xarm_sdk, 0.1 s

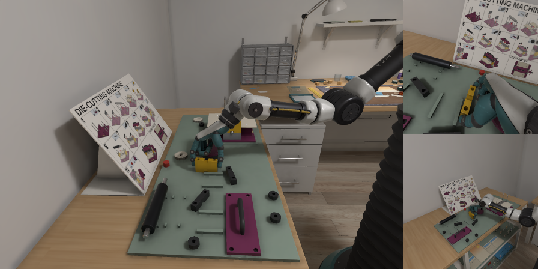R 690 -275 40, 19 37 -91, 89 -46 0, 44, tips 15 6 124, 15 86 125, 7 43 73, -10 40 65, -21 39 59. Base. Camera 868 344 455, -23 -87 -44, -96 28 -4
arm.set_servo_cartesian([690.3, -274.7, 40.4, -179.8, -24.8, 62.8])
arm.set_gripper_position(390)
arm.move_thumb(15.0, 5.6, 124.4)
arm.move_index(15.1, 86.2, 125.4)
arm.move_middle(6.5, 43.2, 73.3)
arm.move_ring(-9.5, 40.1, 65.2)
arm.move_little(-20.9, 39.4, 59.1)
base.move(0.0, 0.0, 0.0)

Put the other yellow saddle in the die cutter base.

arm.set_servo_cartesian([690.2, -275.0, 41.9, -179.8, -24.8, 62.8])
arm.set_gripper_position(252)
arm.move_thumb(16.9, 34.5, 121.4)
arm.move_index(17.9, 56.9, 121.3)
arm.move_middle(6.5, 43.1, 70.9)
arm.move_ring(-9.5, 40.1, 62.8)
arm.move_little(-20.9, 39.4, 57.1)
base.move(0.2, 0.1, 0.0)
